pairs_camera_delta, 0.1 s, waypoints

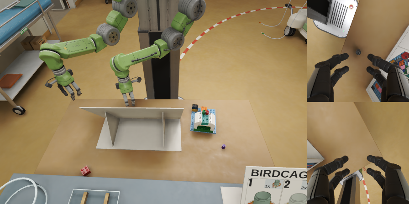R -441 -44 996, 6 68 73, -81 -39 43, 44, tips 19 -30 146, 18 30 146, -18 30 147, -18 -30 146. L -140 -13 1051, 7 68 73, 31 68 -66, 45, tips 18 31 147, 18 -31 147, -18 -31 147, -18 31 147. Base. Camera 802, -7 -68 -73

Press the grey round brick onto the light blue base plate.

R: position x=+0 y=+0 z=+0 grip=+1 thumb thumb_x=+0 thumb_y=-1 thumb_z=+0 index index_x=+0 index_y=+0 index_z=+0 middle middle_x=+0 middle_y=+1 middle_z=+0 ring ring_x=+0 ring_y=+0 ring_z=+0 | L: position x=+0 y=+1 z=+1 rotation rx=+0.0 ry=+0.1 rz=+0.1 grip=-4 thumb thumb_x=+0 thumb_y=-3 thumb_z=+0 index index_x=+0 index_y=+3 index_z=+0 middle middle_x=+0 middle_y=+3 middle_z=+0 ring ring_x=+0 ring_y=-3 ring_z=+0 | base forward=+0 left=+0 turn_left=+0.0
